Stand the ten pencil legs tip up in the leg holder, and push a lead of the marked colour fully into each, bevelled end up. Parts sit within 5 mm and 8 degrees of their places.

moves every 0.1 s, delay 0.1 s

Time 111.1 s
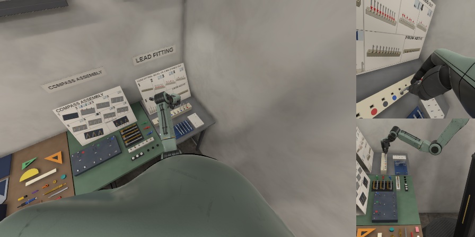C556 R489687406508600502551494586000t520546648i523565650m508554576r487552567e490649294 E514556

R509500511499530499500
R508499510499528499500
R508499509499523499500
R505502505500515499500
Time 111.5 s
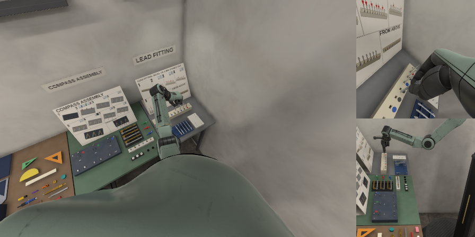C556 R493687410509600498583494555000t520546648i523565650m508554576r487552567e485639308 E514556

R503504502500508500500
R501504500
hold
R500500500500500499500
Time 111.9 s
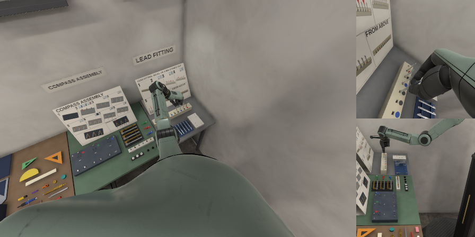C556 R495688412508600496591494541000t520546648i523565650m508554576r487552567e484634313 E514556

hold
hold
R503500500
R505501500
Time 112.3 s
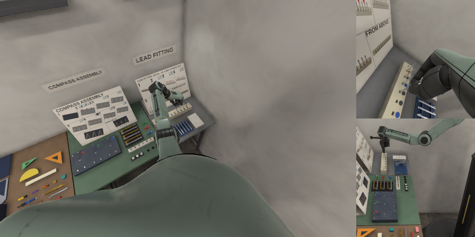C556 R495689412509600496591493541000t520546648i523565650m508554576r487552567e484634313 E514556

R503504500
R501505500
R500506500
R500505500
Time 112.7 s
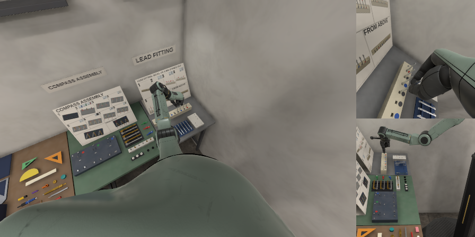C556 R496690412509600496591493541000t520546648i523565650m508554576r487552567e484634313 E514556

R500503500
hold
hold
hold
hold
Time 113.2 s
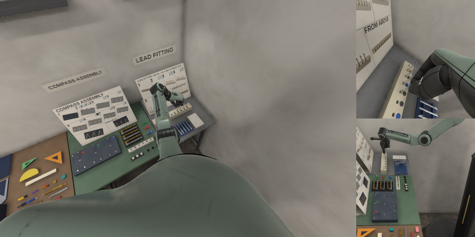C556 R496691412509600496591493541000t520546648i523565650m508554576r487552567e484634313 E514556

R500501499
R500504499500500501500
R500507499502500502500
R501506498507500504500
R502503497513500508500
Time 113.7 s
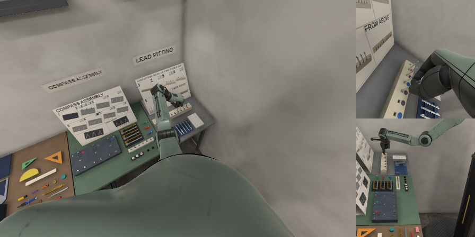C556 R496694411507600499591494541000t520546648i523565650m508554576r487552567e485635312 E514556

R502501496519500511500
R503502495522500513500
R503504495524500514500
R502504496525500515500
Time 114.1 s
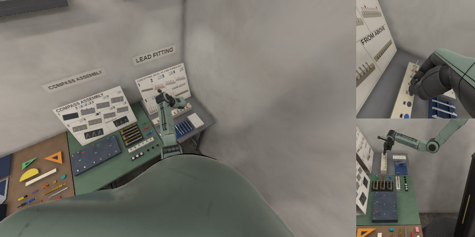C556 R496694411490596527592498540000t521547648i523565650m508554576r487552567e490647298 E514556

R502505496522500514500
R501506497516500510500
R500509499509500505500
R500512500504500502500t500506498
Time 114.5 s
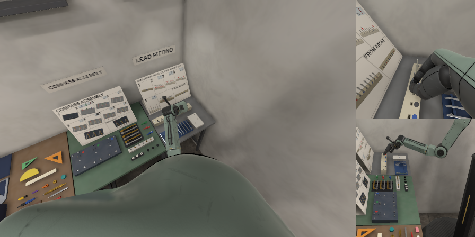C556 R496696411474581552591503540000t521549647i523562649m508554576r487552567e495656281 E514556

R500510501t500503500i500497499
R500505500t500499500i500501500
hold
hold
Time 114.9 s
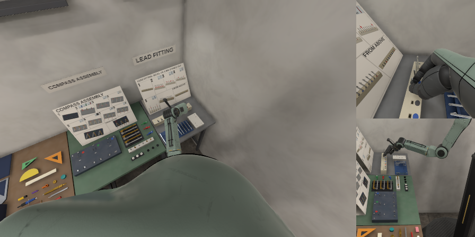C556 R496699411474580554591503541000t520548648i523564650m508554576r487552567e496656279 E514556

Rt501500500i500500499
Rt501499500i500501500
hold
Ri500500499
